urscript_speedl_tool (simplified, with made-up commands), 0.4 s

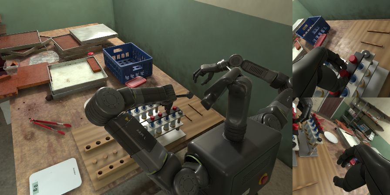R 318 615 927, -34 94 6, -93 -34 17, 30, tips 15 24 124, 23 69 125, 7 69 125, -10 40 66, -21 39 60. L 117 663 732, 7 100 5, 0 5 -100, 15, tips 14 -30 124, 24 -60 125, 6 -60 125, -10 -42 59, -21 -41 53. Base. Camera 886, 0 62 78, 100 -1 0

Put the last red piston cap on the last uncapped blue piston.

right: speedl(in_tool([0.000, 0.000, 0.000, 0.00, 0.00, 0.00]), a=5)
right: rq_move(176)
right: set_thumb([0.000, 0.000, 0.000])
right: set_index([0.000, 0.000, 0.000])
right: set_middle([0.000, 0.000, 0.000])
right: set_ring([0.000, 0.000, 0.000])
right: set_little([0.000, 0.000, 0.000])
left: speedl(in_tool([-0.001, 0.001, 0.003, 0.00, 0.00, 0.00]), a=5)
left: rq_move(255)
left: set_thumb([0.000, 0.000, -0.001])
left: set_index([0.000, 0.000, 0.000])
left: set_middle([0.000, 0.000, 0.000])
left: set_ring([-0.002, 0.002, 0.006])
left: set_little([0.000, 0.000, 0.003])
set_base([0.000, 0.000, 0.000])
